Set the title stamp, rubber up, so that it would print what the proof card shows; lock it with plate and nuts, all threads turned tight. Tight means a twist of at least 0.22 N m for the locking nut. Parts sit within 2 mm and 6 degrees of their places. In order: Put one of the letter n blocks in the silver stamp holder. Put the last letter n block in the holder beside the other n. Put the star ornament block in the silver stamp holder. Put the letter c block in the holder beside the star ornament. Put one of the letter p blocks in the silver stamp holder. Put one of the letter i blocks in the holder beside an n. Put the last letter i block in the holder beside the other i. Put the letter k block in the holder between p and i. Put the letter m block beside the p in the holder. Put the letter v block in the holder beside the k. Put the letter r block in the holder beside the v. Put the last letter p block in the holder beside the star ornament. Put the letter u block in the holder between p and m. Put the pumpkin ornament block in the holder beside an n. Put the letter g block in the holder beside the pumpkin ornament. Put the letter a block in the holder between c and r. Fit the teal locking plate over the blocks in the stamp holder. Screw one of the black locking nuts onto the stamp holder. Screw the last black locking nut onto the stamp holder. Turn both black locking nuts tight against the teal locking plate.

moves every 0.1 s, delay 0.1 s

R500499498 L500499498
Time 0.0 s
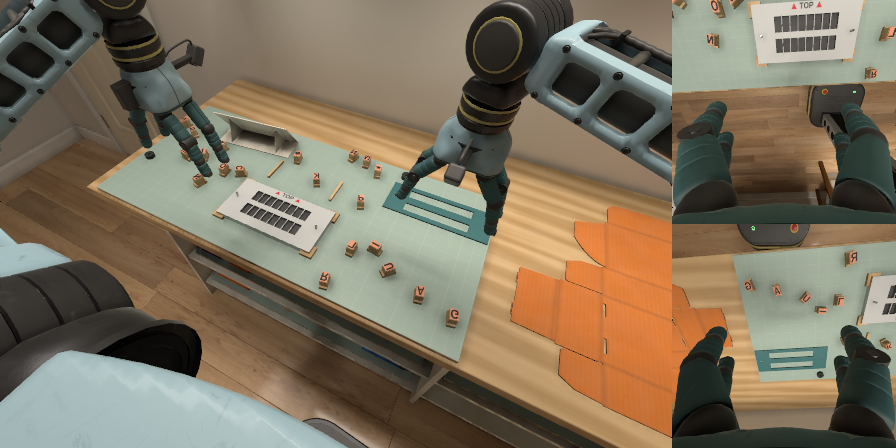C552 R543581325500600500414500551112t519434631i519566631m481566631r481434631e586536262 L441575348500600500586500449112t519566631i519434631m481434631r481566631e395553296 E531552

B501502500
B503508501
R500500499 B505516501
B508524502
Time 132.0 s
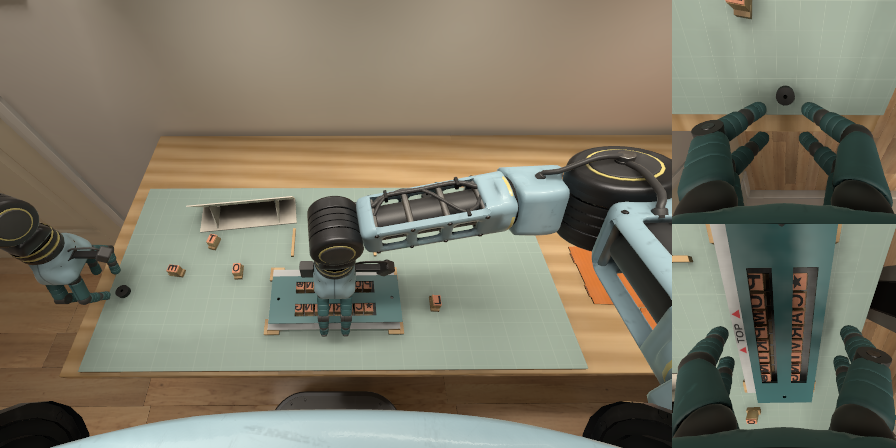C557 R502635298500600500502500400110t519437631i519564631m481564631r481436631e577564299 L389637304500600500501500400034t519525631i519474631m481475631r481525631e375546238 E500557

R504512500t500501500i500499500m500499500r500501500
R503512499t500504501i500493502m500493502r500507502
R502510499t500499500i500499500m500500499r500501500
R501507499t500503500i500495501m500495501r500505501
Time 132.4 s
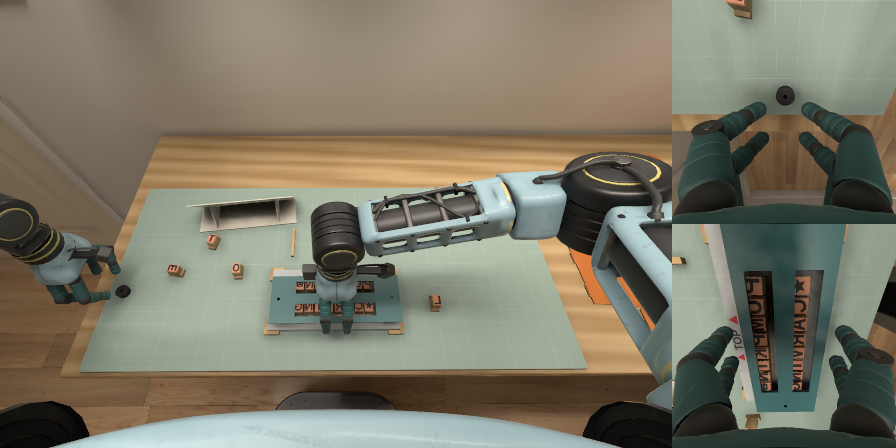C557 R502639298500600500501500400101t519441632i519559632m481559632r481441632e577566298 L389637304500600500501500400034t519525631i519474631m481475631r481525631e375546238 E500557

Rt500505500i500493501m500493501r500507501
Rt500506501
Rt500498500i500503499m500503499r500497499
R501500499
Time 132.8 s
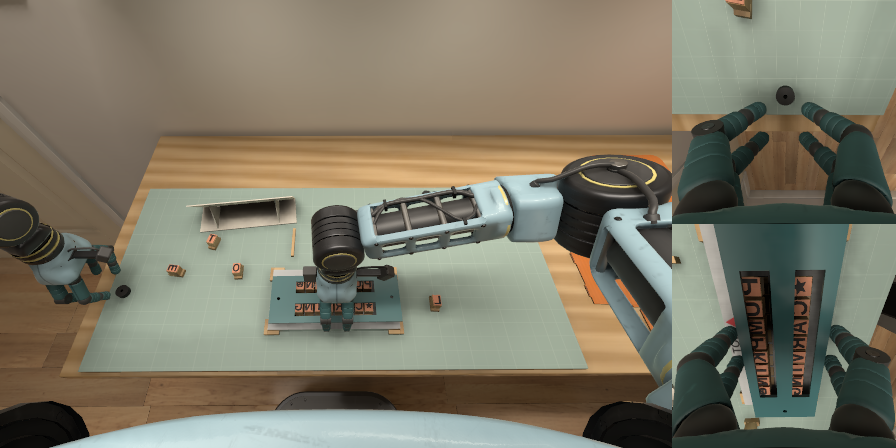C557 R502640298500600500502500400091t519446632i519553633m481553633r481447633e577566298 L389637304500600500501500400034t519525631i519474631m481475631r481525631e375546238 E500557

Rt500496499i500506498m500506498r500494498
Rt500498499i500503499m500503499r500497499
Rt500503499i500497499m500496499r500504499
Rt500504500i500495500m500495500r500505500
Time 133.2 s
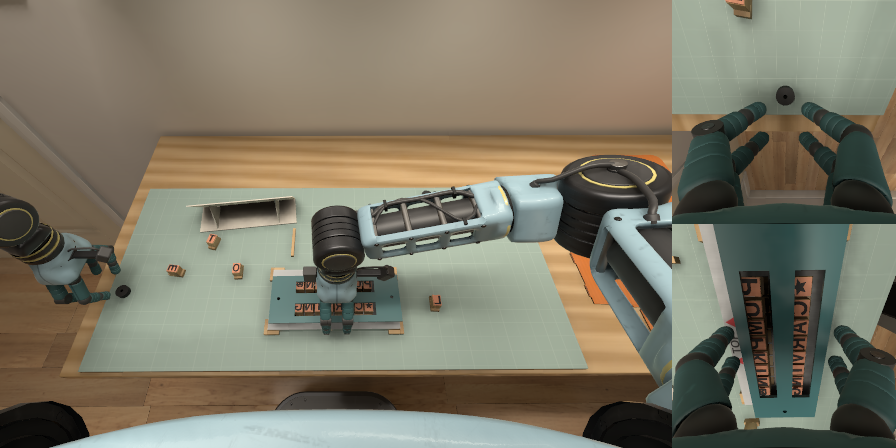C557 R502640298500600500502500400101t519441631i519559631m481559631r481441631e577566298 L389637304500600500501500400034t519525631i519474631m481475631r481525631e375546238 E500557

Rt500505500m500495500r500505500
Rt500505500i500495500m500495500r500505500
Ri500495501m500494501r500505501
Rt500509501i500485501m500485501r500515501
Rt500515501i500476501m500476501r500524501
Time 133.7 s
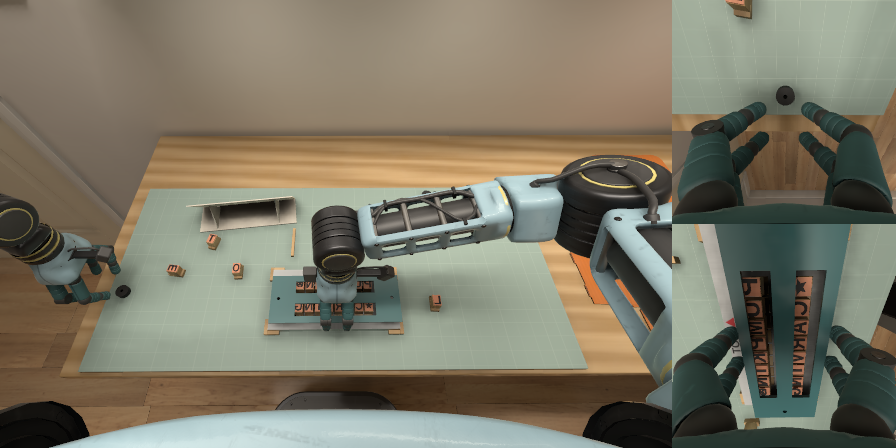C557 R502640298500600500501500400090t519447631i519553631m481553631r481447631e577566298 L389637304500600500501500400034t519525631i519474631m481475631r481525631e375546238 E500557

R501500499501499500500t500516501i500476500m500475500r500524500
R501499499t500513501i500479501m500479501r500521501
R501498499t500511501i500482501m500481501r500518501
R500497500500500500500t500510501i500484501m500483501r500516501
R499497502t500509501i500486501m500485501r500515501
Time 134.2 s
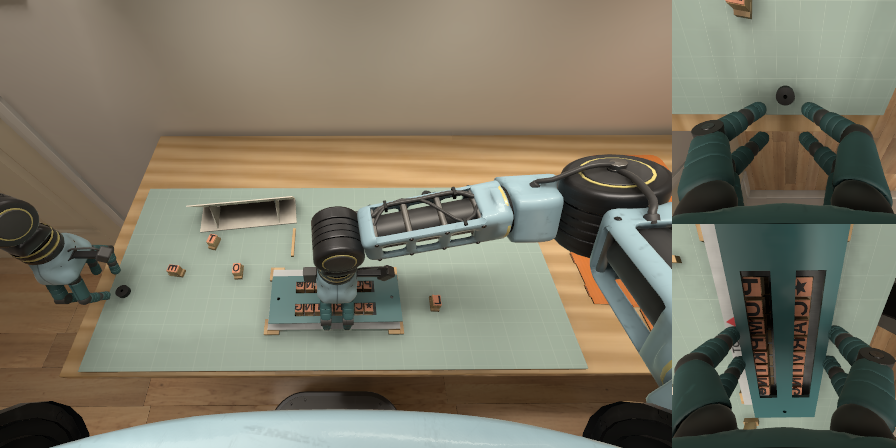C557 R502640298500600500502500400086t519449631i519551631m481551631r481449631e577566298 L389637304500600500501500400034t519525631i519474631m481475631r481525631e375546238 E500557

R498497504t500508501m500486501r500514501
R498498505500501500500i500487501r500513501
R498499504
hold
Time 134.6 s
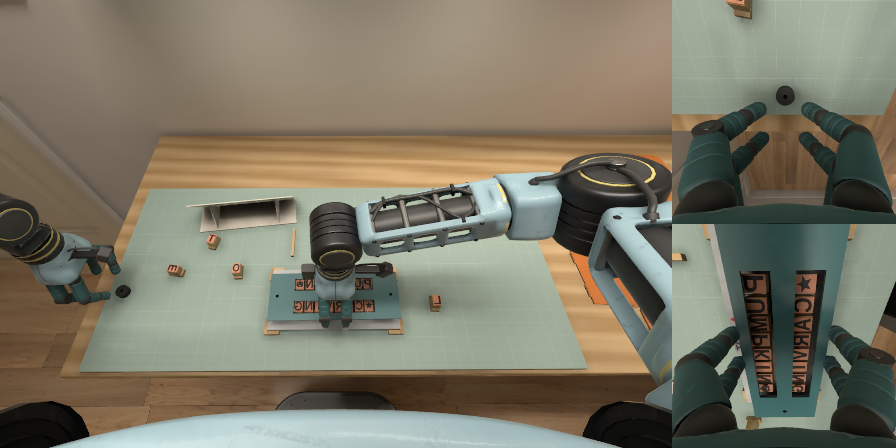C557 R502639300500600500502500400087t519448631i519551631m481552631r481449631e576566298 L389637304500600500501500400034t519525631i519474631m481475631r481525631e375546238 E500557

hold
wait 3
R502500499
R502502499
R502504499
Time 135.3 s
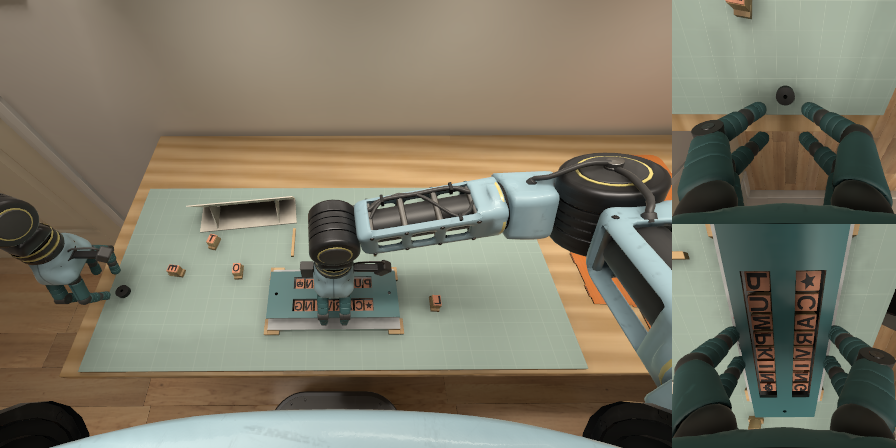C557 R501640300500600500501500400087t519448631i519551631m481551631r481448631e576566298 L389637304500600500501500400034t519525631i519474631m481475631r481525631e375546238 E500557

R501505499
R501505499
R501505499
R501505499
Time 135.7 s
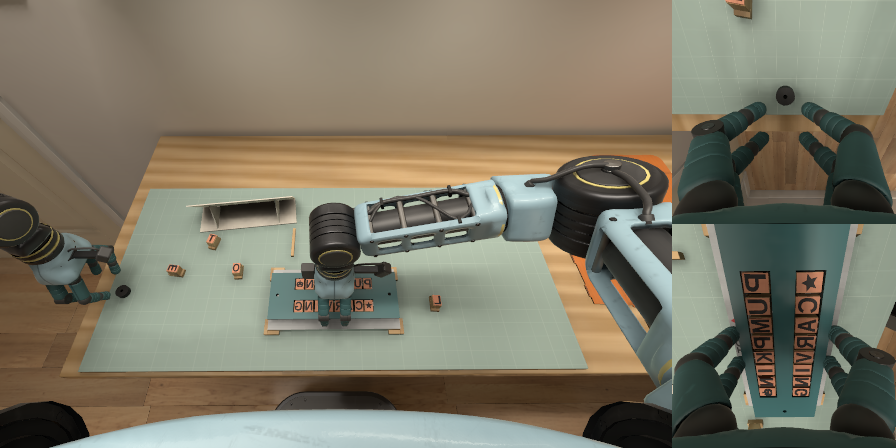C557 R502641300500600500501500400087t519448631i519551631m481551631r481448631e576567298 L389637304500600500501500400034t519525631i519474631m481475631r481525631e375546238 E500557

R501504499
R501504499
hold
hold
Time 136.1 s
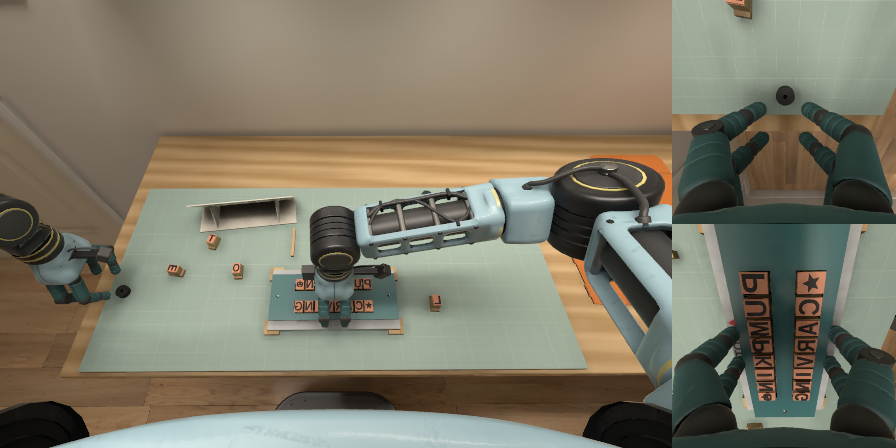C557 R502643300500600500501500400087t519448631i519551631m481551631r481448631e575568298 L389637304500600500501500400034t519525631i519474631m481475631r481525631e375546238 E500557

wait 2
Rt500505501i500493501m500493501r500507501
Rt500499500i500499500m500501500r500499500
Rt500498500i500502500m500502500r500498500
Rt500496500i500504500m500504500r500496500
Rt500494500i500507500m500506500r500494500
hold
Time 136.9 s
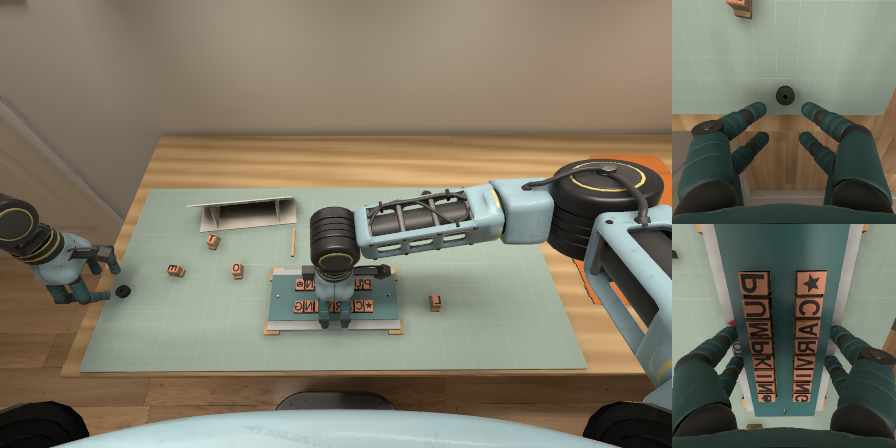C557 R502643300500600500501500400092t519446631i519554631m481554631r481446631e575568298 L389637304500600500501500400034t519525631i519474631m481475631r481525631e375546238 E500557

Ri500503500
Rr500499500
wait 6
R501497499
R501493499
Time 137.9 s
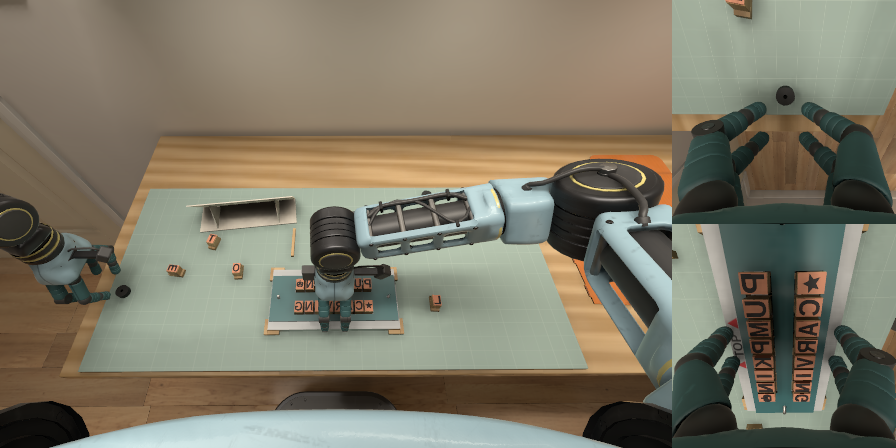C557 R502643300500600500501500400102t519441631i519559631m481559631r481441631e575568298 L389637304500600500501500400034t519525631i519474631m481475631r481525631e375546238 E500557

R501487499
R501480499
R500476499
R500476500
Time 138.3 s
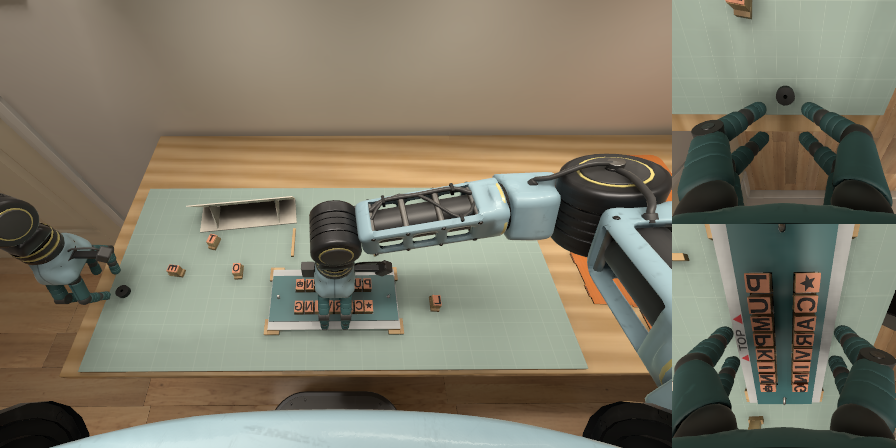C557 R502639300500600500501500400102t519441631i519559631m481559631r481441631e576566298 L389637304500600500501500400034t519525631i519474631m481475631r481525631e375546238 E500557

R501481499
R501489499
hold
hold
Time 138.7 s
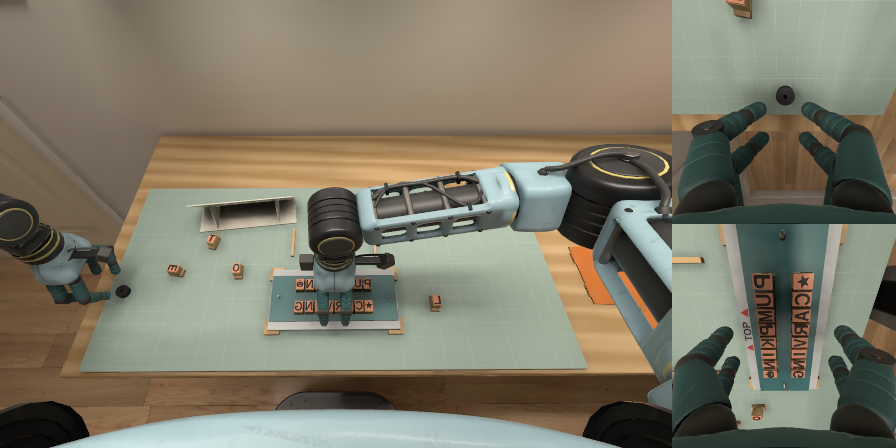C557 R502633300500600500501500400102t519441631i519559631m481559631r481441631e577563299 L389637304500600500501500400034t519525631i519474631m481475631r481525631e375546238 E500557

hold
R505500505t500506500i500495500m500494500r500506500 L501495499m500499500r500501500
R511500512t500512500i500489500m500488500r500512500 L501491498500499500500
R520501523t500512500i500489500m500488500 L501490498500497500500
R528502532t500512500i500489500m500489500r500511500 L501491498500496500500
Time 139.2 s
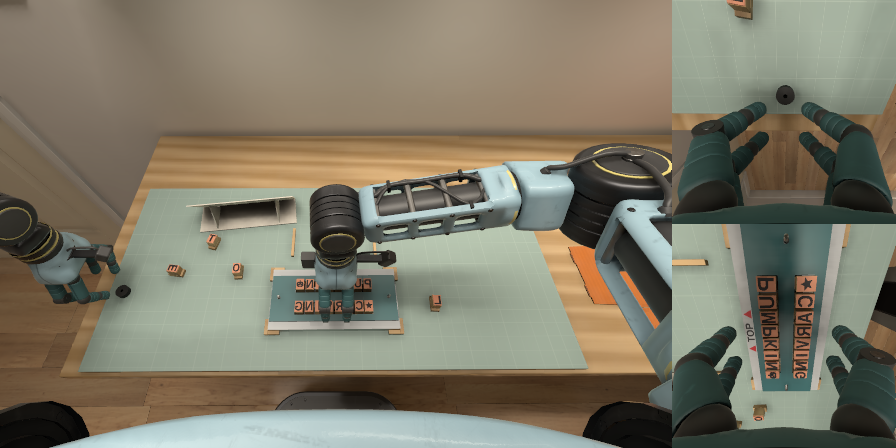C557 R503633302500600500501500400093t519446631i519555631m481555631r481446631e578563299 L390636304500600500501500400034t519525631i519474631m481475631r481525631e375546238 E500557

R535503542t500512500i500489500m500489500r500511500e524490495 L502495498500495500500
R540503548t500512500i500489500m500488500r500511500 L502497498500495500500
R543502552t500512500i500489500m500488500r500511500 L501499498500494500500
R544500553t500512500i500489500m500488500r500511500 L501499498500494500500
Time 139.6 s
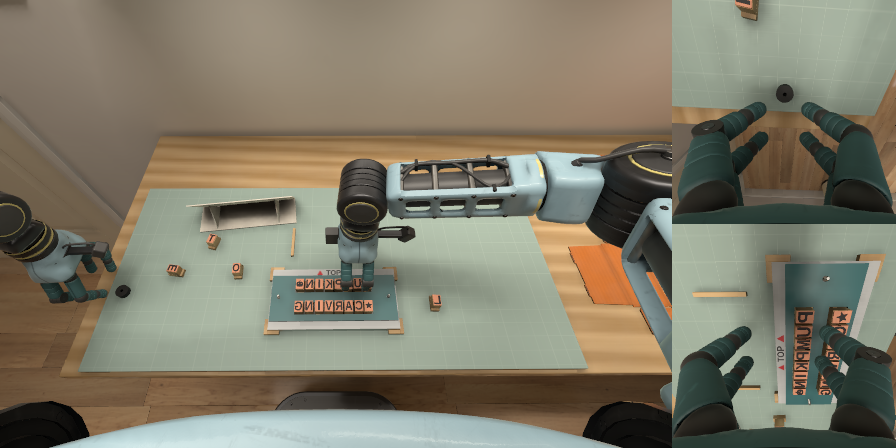C557 R513634315500600500501500400065t519461631i519542631m481541631r481458631e585560297 L390634304500600500506500400034t519525631i519474631m481475631r481526631e375545237 E500557

R545500553t500505500i500488500m500488500r500512500 L501499498500493500500
R545499554t500505500i500490500m500495500r500506500 L501499498500494500500
R545500554t500504500i500495500m500495500r500506500 L501499498500494500500
R544499554t500503499i500497499m500496499r500504499 L501499498500494500500
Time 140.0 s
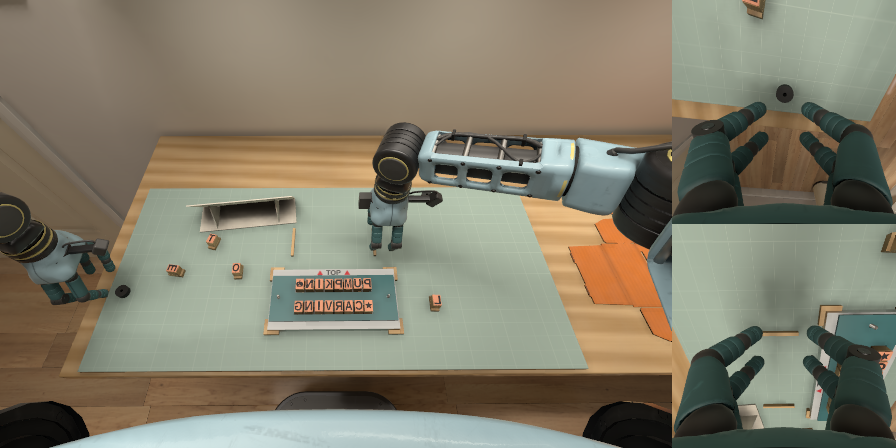C557 R527634333500600499501499400042t519471631i519530632m481529631r481470631e591559295 L390634304500600500514500401034t519525631i519474631m481475631r481526631e375545236 E500557

R544500553t500508498i500489497m500487497r500512497 L501499498500494500500
R544500552t500503499i500495499m500496499r500504499 L500500498500493500500
R541501549t500499500i500500501m500501500r500500501 L500501498500494500500
R537503544t500497501i500504501r500496501 L501503498500495500500
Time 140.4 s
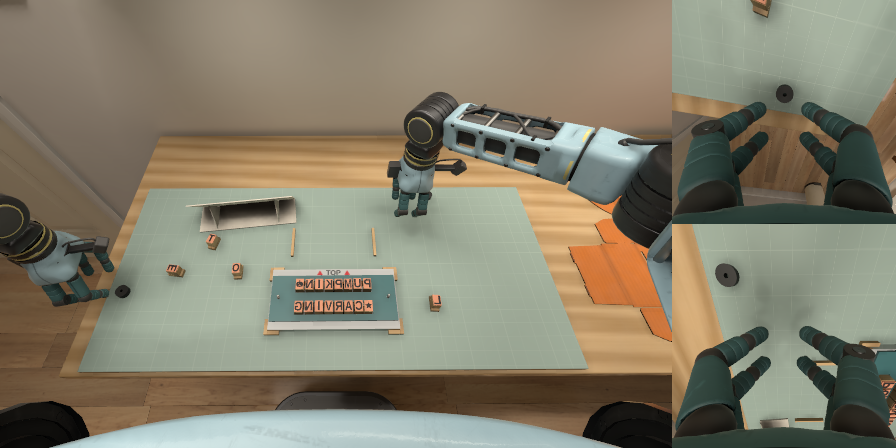C557 R541634351500600499501499400028t519478630i519522630m481521630r481478630e590559295 L390634303500600500520500402034t519525631i519474631m481475631r481526631e375544236 E500557

R529507534r500497501 L501506498501496500500
R520510524m500502501 L501509499
R512508513 L501507499500498500500
hold
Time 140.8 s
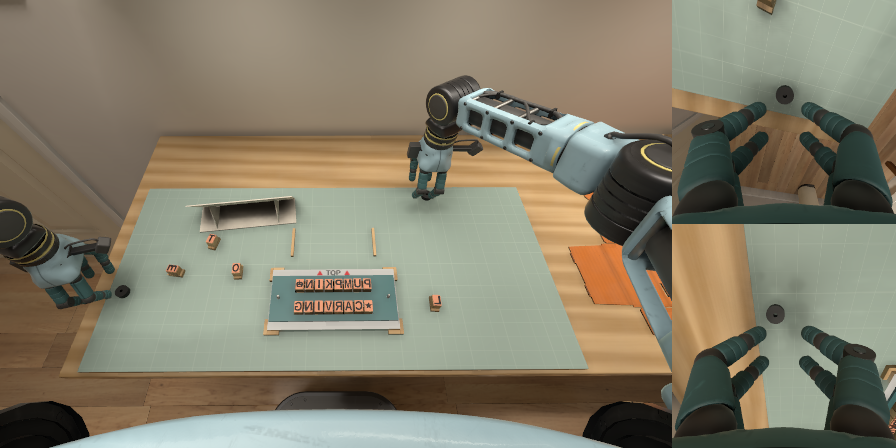C557 R552636364499600499501499400035t519475631i519525631m481525631r481475631e584561297 L390636303500600501526501403034t519525631i519474631m481475631r481526631e375545236 E500557

L501501499
hold
hold
R499505500 L501504498
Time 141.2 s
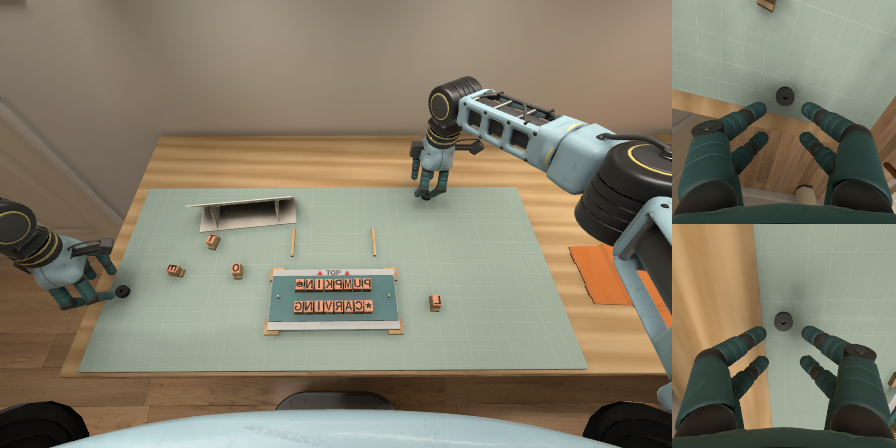C557 R553637366500600500501500400035t519475631i519526631m481526631r481475631e582561298 L390637303500600500527500404034t519525631i519474631m481475631r481526631e375545237 E500557

R499510500 L500510498
R498515500 L500515498
R499517499 L500518498
R499517499 L501517498
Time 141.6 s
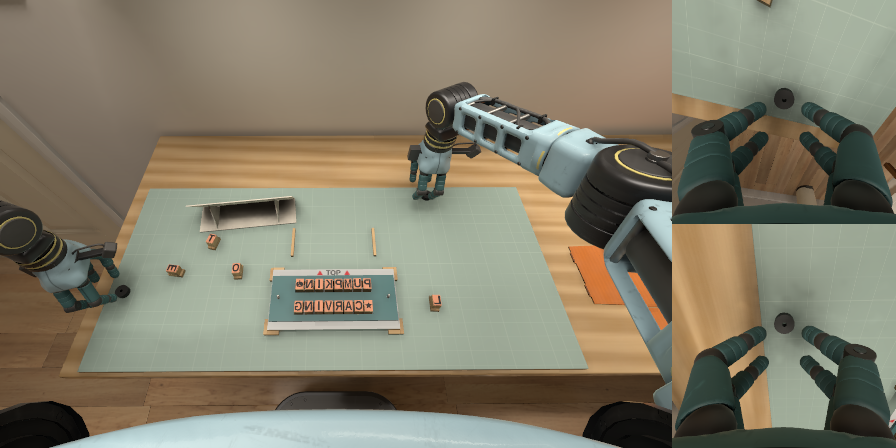C557 R553641366500600500501500400035t519475631i519526631m481526631r481475631e581563298 L389641303500600500527500404034t519525631i519474631m481475631r481526631e375547238 E500557

R500516498 L501516498
R501513499 L501512499
R501510499 L501509499
hold
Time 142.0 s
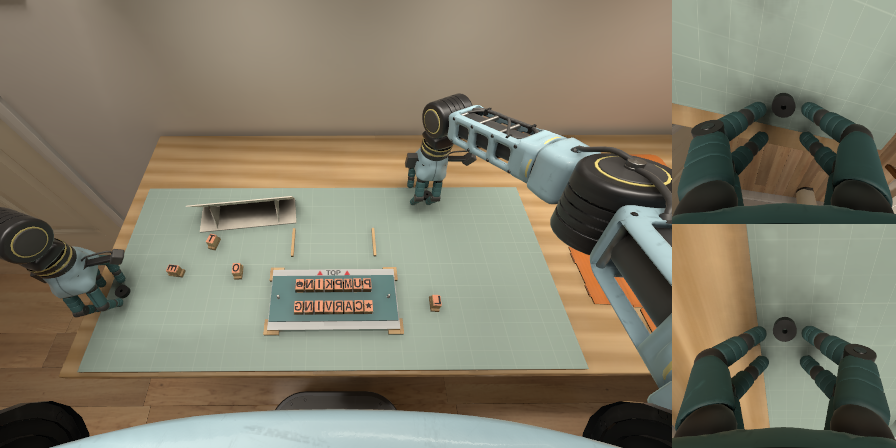C557 R552645366500600500501500400035t519475631i519526631m481526631r481475631e578566298 L389645302500600500527500404034t519525631i519474631m481475631r481526631e375549239 E500557

L501502499
hold
Lt500501500
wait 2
R501500499t500510500i500489500m500489500r500511500 L500500500t500490500i500511500m500510500r500490500
R501499499t500503499i500496499m500495499r500505499 L500499500t500497499i500505499m500506499r500494499
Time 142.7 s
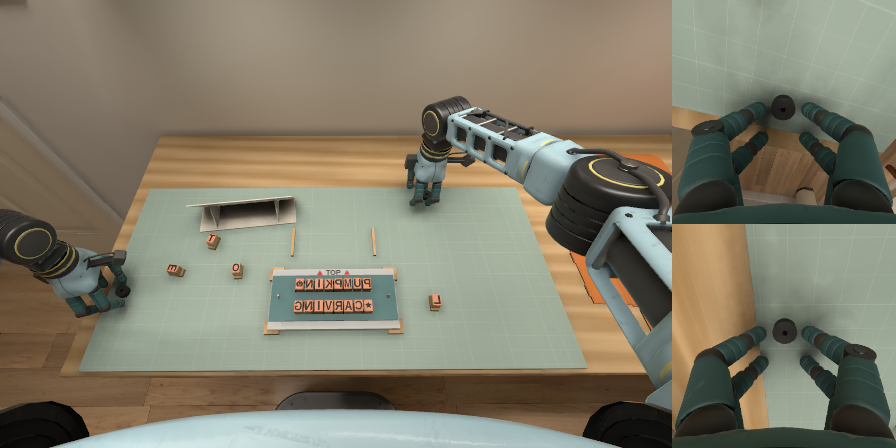C557 R552647367500600500501500400035t519475631i519526631m481526631r481474631e577567298 L389647303500600500527500404034t519525631i519474631m481475631r481525631e375550240 E500557

Rt500506498i500489497m500488497r500512497 Lt500492498i500512497m500512497r500487497
Rt500510497i500484495m500481494r500517494 Lt500489496i500517494m500517494r500480493
Rt500511497i500484495m500483494
R501498498m500489496 L501497498m500510497r500490497
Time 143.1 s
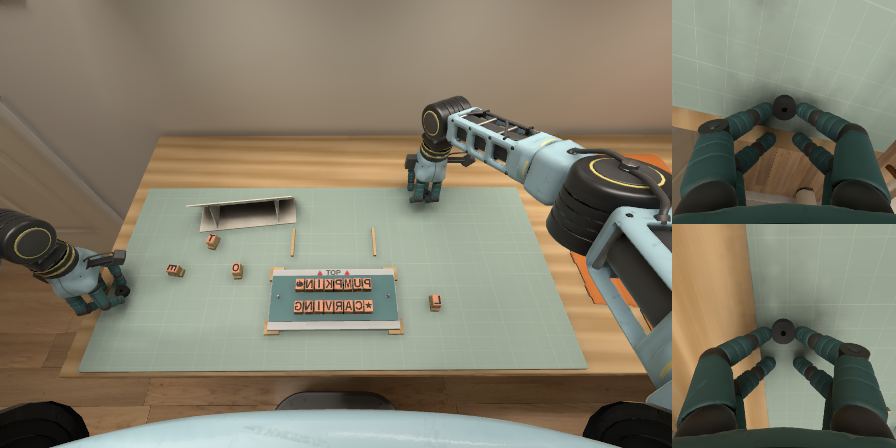C557 R552647366500600500501500400020t519481630i519517630m481515629r481485629e577566298 L389647303500600500527500404020t519518630i519482630m481486629r481514629e375550240 E500557

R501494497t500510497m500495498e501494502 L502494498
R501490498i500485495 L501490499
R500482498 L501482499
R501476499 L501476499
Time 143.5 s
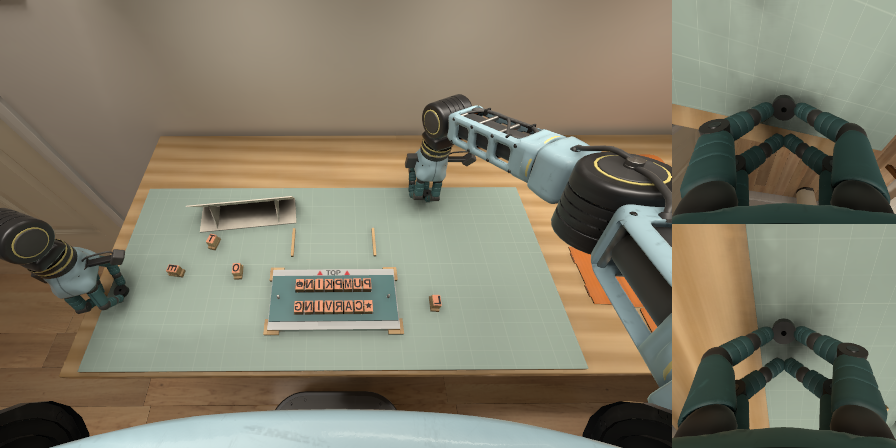C557 R552645366500600500501500400019t519483630i519518630m481507626r481493627e578565298 L389645303500600500527500404019t519517630i519482630m481493627r481507627e375549239 E500557

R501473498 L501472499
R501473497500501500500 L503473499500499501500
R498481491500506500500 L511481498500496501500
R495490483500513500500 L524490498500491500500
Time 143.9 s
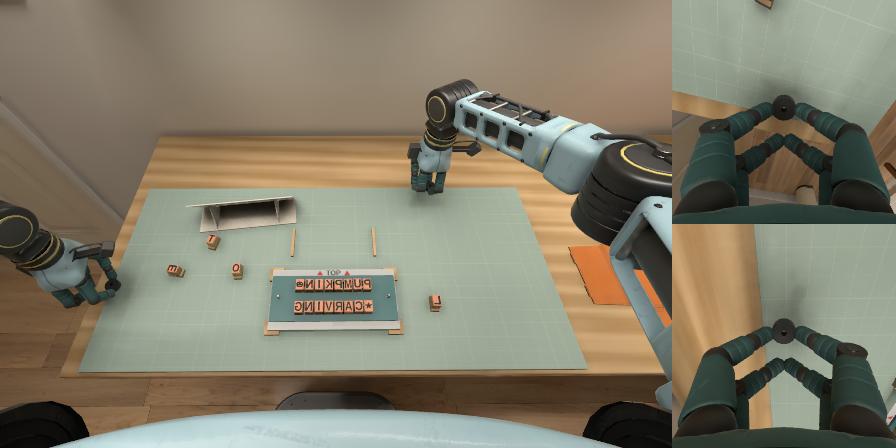C557 R552637366500600500501500400019t519483630i519518631m481507626r481493627e582561298 L389637303500600500527500404019t519517630i519482630m481493627r481507627e375545237 E500557

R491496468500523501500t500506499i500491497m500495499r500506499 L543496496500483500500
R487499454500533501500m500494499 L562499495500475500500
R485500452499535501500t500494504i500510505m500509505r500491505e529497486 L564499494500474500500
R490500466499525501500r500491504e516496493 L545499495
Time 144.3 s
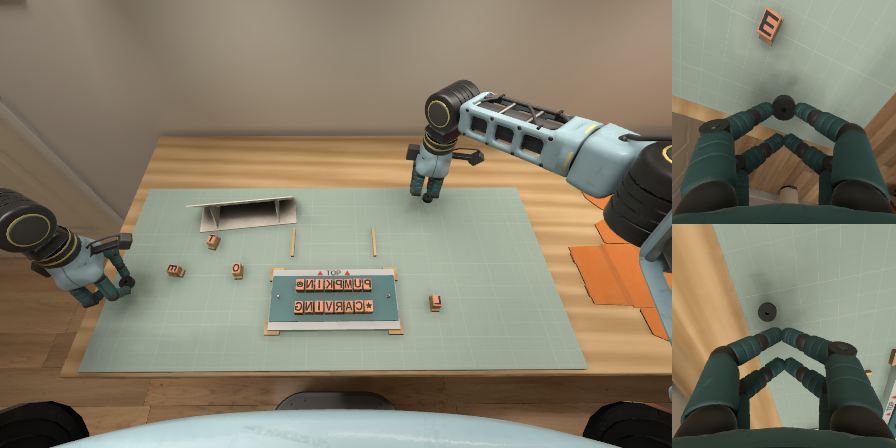C557 R550635360500600501484501401000t519491628i519505626m481506627r481494627e591559295 L398635302500600500539500408019t519517630i519482630m481493627r481507627e375546238 E500557

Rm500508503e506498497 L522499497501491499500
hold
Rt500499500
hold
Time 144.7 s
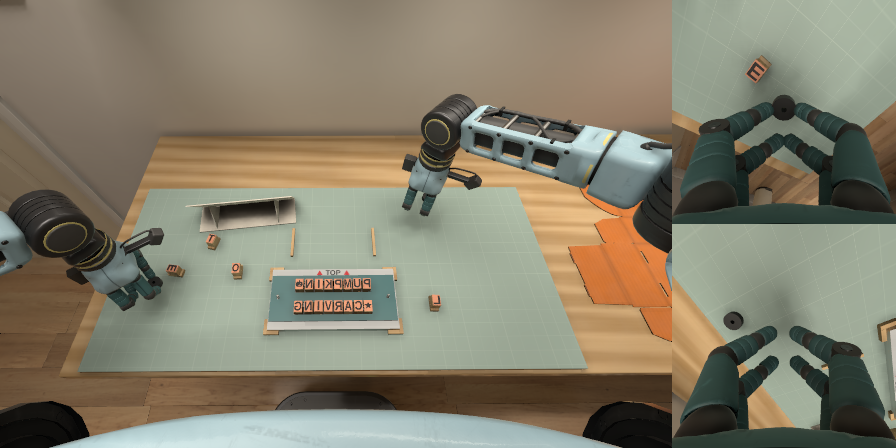C557 R547635350500600501458500409012t519485631i519514631m481514631r481486631e595558293 L412635301500600501556501417019t519517630i519482630m481493627r481507627e375549241 E500557

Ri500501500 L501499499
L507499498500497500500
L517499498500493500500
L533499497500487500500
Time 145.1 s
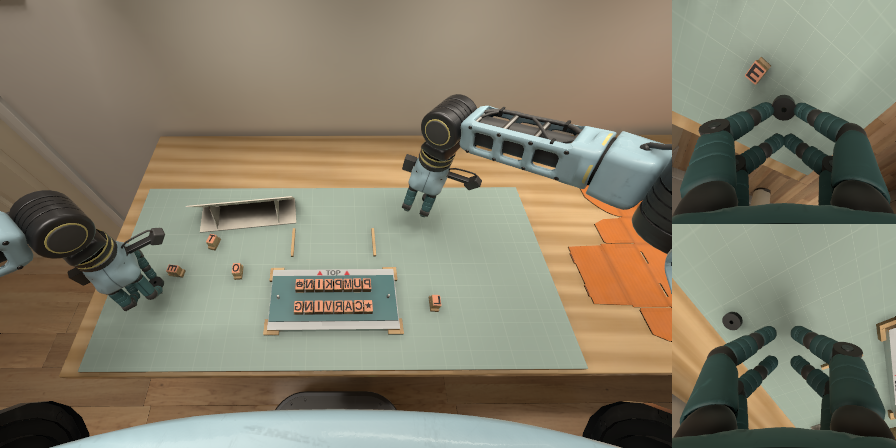C557 R547635350500600500458500409014t519485631i519515631m481515631r481485631e595559293 L413635301500600501557501418019t519517630i519482630m481493627r481507627e375550241 E500557

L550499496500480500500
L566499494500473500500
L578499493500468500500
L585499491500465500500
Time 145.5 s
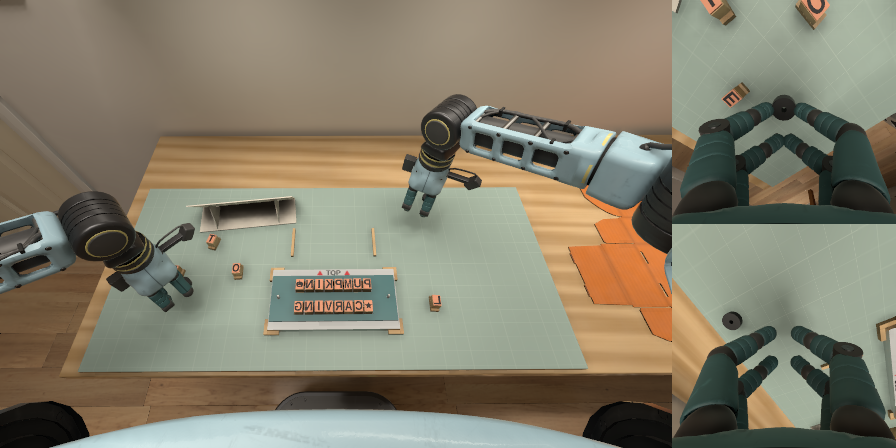C557 R547635350500600500458500409014t519485631i519515631m481515631r481485631e595559293 L427635300500600500572500431019t519517630i519482630m481493627r481507627e377556247 E500557

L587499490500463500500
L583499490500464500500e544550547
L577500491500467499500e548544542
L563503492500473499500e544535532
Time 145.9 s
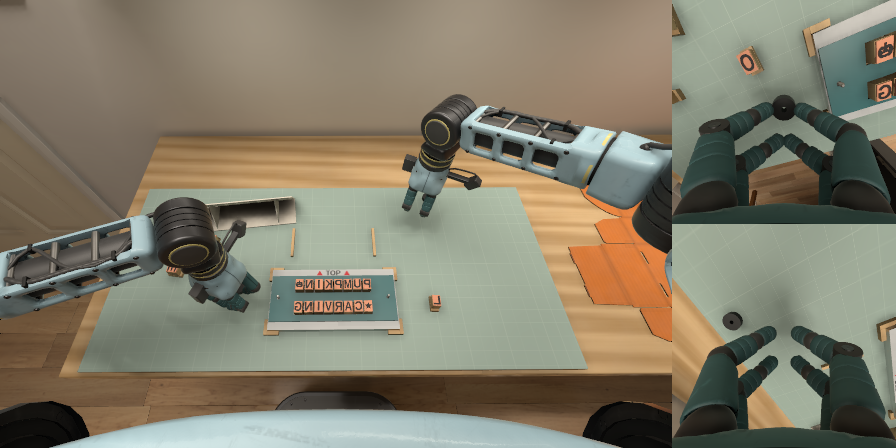C557 R547635349500600500458500409014t519485631i519515631m481515631r481485631e595559293 L458635297499600500595501469019t519517630i519482630m481493627r481507627e388573262 E500557

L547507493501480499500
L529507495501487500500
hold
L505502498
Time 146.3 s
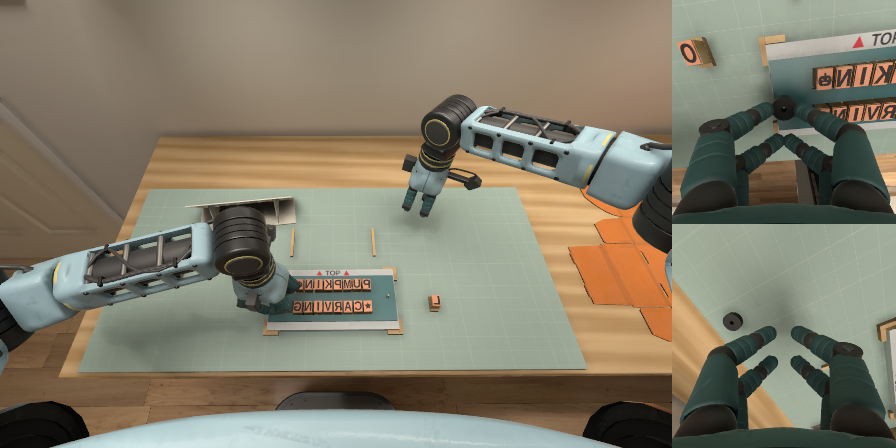C557 R547635349499600500458500409014t519485631i519515631m481515631r481485631e594559293 L473637295500600500600500491019t519517630i519482630m481493627r481507627e400584271 E500557

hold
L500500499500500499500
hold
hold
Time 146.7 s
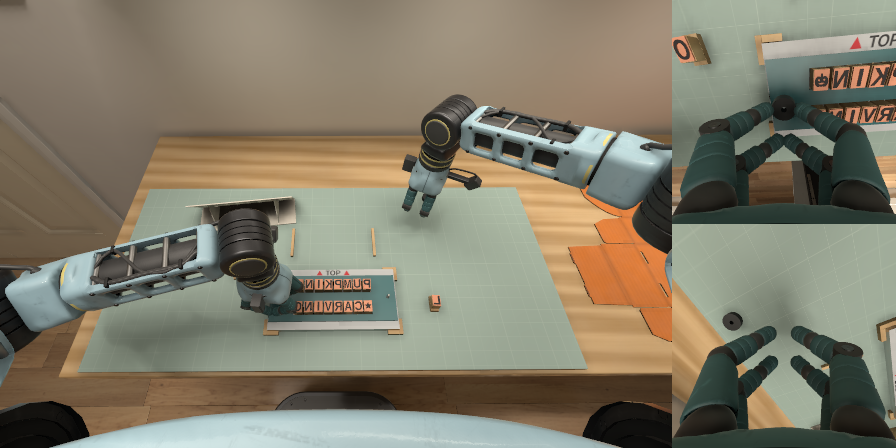C557 R547635349499600500458500409014t519485631i519515631m481515631r481485631e594559293 L474637295500600500600500493019t519517630i519482630m481493627r481507627e401585271 E500557

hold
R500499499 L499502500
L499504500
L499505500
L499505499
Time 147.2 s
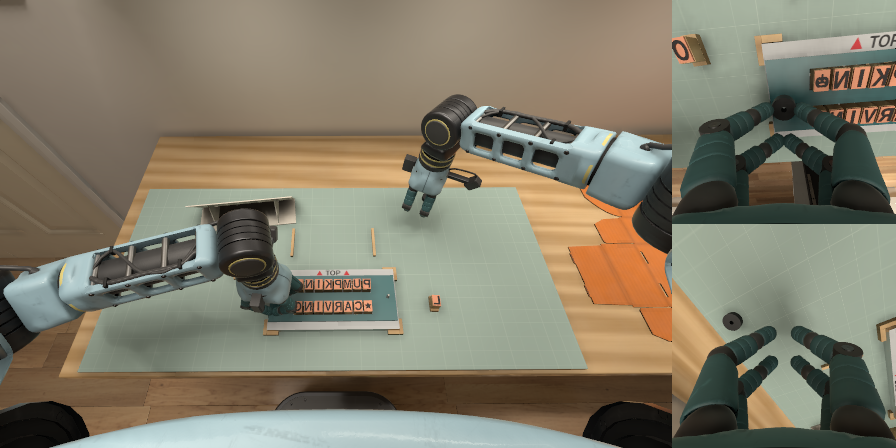C557 R547635349499600500458500409014t519485631i519515631m481515631r481485631e594559293 L474638295500600500600500492019t519517630i519482630m481493627r481507627e401585271 E500557

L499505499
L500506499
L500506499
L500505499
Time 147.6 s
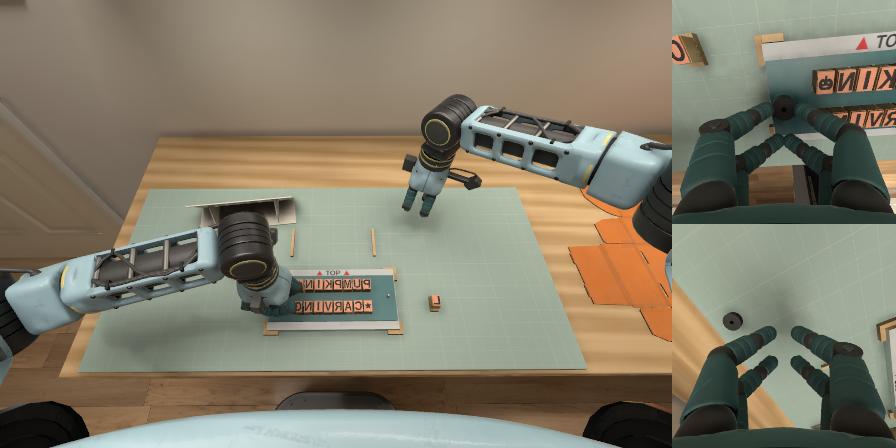C557 R547635349499600500458500409014t519485631i519515631m481515631r481485631e594559293 L473640296500600500600500492019t519517630i519482630m481493627r481507627e401585270 E500557

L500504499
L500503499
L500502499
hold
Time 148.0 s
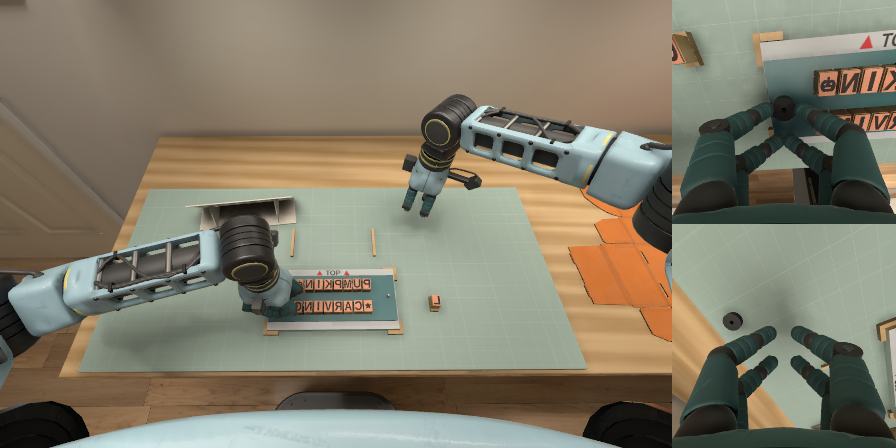C557 R547635349499600500458500409014t519485631i519515631m481515631r481485631e594559293 L473641296500600500600500492019t519517630i519482630m481493627r481507627e401585270 E500557

hold
R503498506t500492500i500508500m500508500r500492500
R506497516t500489500i500511500m500511500r500489500
R512498530t500491500
